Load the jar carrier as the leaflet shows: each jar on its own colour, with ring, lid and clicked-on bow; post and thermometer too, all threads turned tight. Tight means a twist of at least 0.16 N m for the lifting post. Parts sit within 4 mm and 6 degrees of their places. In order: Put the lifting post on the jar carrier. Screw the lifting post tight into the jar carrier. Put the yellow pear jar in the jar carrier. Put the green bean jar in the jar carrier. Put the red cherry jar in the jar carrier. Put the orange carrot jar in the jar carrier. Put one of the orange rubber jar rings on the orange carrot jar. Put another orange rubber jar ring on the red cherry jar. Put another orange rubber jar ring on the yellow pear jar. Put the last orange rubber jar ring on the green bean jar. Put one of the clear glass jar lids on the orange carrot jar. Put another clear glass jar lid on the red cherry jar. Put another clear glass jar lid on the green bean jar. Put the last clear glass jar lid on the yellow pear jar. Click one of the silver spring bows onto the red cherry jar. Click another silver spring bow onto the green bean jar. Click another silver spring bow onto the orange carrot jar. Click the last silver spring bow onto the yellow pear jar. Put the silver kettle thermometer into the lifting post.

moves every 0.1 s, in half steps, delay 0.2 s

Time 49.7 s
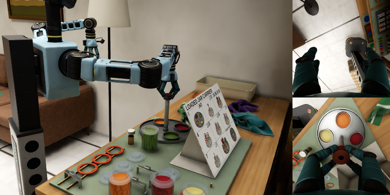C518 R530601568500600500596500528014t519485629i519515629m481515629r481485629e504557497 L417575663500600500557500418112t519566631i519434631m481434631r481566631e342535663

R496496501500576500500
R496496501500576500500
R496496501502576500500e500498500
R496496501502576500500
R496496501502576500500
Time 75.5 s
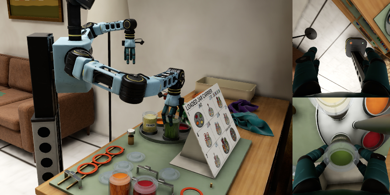C518 R536625547500600501561500579056t519464630i519537631m481538631r481463631e489569486 L476575671500600500519500402112t519566631i519434631m481434631r481566631e407535701

Rt500497500i500503500m500503500r500497500
Rt500495500i500504500m500504500r500496500
Rt499487500i500512500m500512500r500487500
Rt499487501i500513500m500513500
Rt499492501i500508500m500507500r500493500
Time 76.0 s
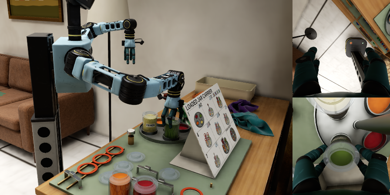C518 R536627547500600501561500579066t519459630i519541631m481542631r481459631e489570486 L476575671500600500519500402112t519566631i519434631m481434631r481566631e407535701

Rt500499500i500502500m500501500
hold
Rt500501500
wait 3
R498480498t500499500i500501500m500501500r500499500e504486501
R497460496
R494440489
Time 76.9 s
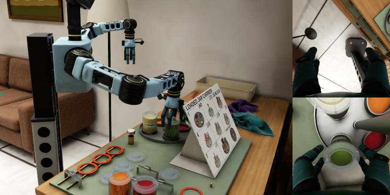C518 R536627547500600501561499579084t519450631i519550631m481551631r481449631e489570486 L476575671500600500519500402112t519566631i519434631m481434631r481566631e407535701

R489434474
R477440443
R467450410
R459464386
R454474370
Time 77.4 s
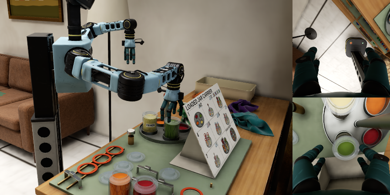C518 R534616542501600501561499579086t519449631i519551631m481551631r481449631e488565482 L476575671500600500519500402112t519566631i519434631m481434631r481566631e407535701

R455484364
R458488359498500502500
R460494359
R464498358
R466500358
